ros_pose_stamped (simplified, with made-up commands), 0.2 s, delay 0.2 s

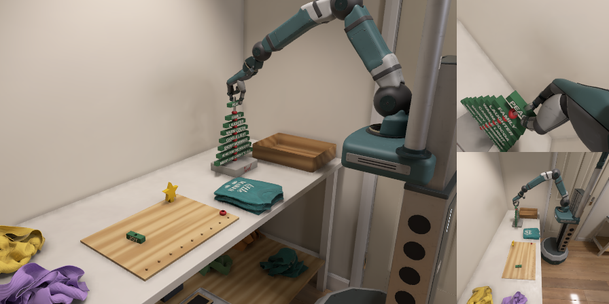R 674 18 1051, 2 -10 -99, 99 14 0, 7, tips 17 31 124, 15 61 125, 7 45 63. Base. Camera -277 1249 1371, 59 -73 -33, -78 -63 0
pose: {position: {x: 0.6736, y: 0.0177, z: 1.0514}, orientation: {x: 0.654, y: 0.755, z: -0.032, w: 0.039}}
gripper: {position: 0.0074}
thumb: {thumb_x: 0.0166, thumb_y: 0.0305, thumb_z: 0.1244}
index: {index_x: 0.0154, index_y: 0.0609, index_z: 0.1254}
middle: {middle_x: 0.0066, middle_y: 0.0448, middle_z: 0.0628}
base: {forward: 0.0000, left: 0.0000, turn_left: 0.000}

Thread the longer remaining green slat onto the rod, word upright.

pose: {position: {x: 0.6727, y: 0.0171, z: 1.0279}, orientation: {x: 0.653, y: 0.756, z: -0.031, w: 0.039}}
gripper: {position: 0.0000}
thumb: {thumb_x: 0.0165, thumb_y: 0.0386, thumb_z: 0.1224}
index: {index_x: 0.0165, index_y: 0.0524, index_z: 0.1230}
middle: {middle_x: 0.0066, middle_y: 0.0449, middle_z: 0.0629}
